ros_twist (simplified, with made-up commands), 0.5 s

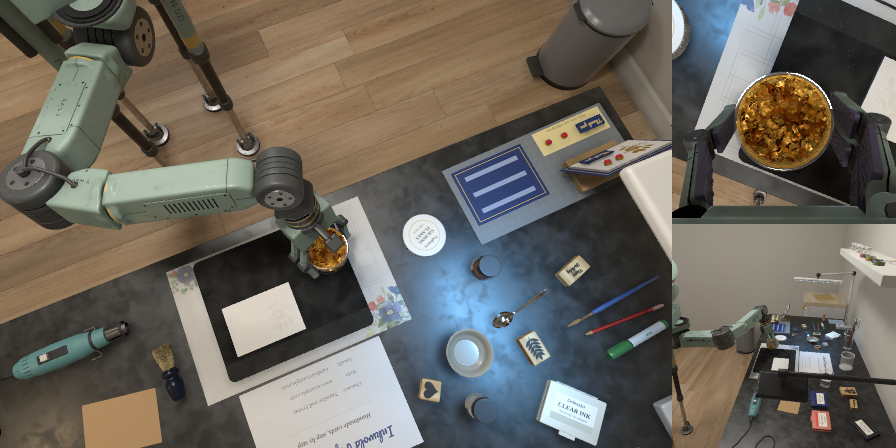R 791 101 78, 34 6 -94, 17 -98 0, 84. Base. Camera 926 38 886, -20 13 -97, 57 82 -1

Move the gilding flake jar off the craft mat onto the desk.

twist: {linear: {x: -0.033, y: 0.227, z: 0.012}, angular: {x: 0.00, y: 0.00, z: 0.30}}
gripper: {position: 0.079}
cmd_vel: {linear: {x: 0.000, y: 0.000}, angular: {z: 0.000}}
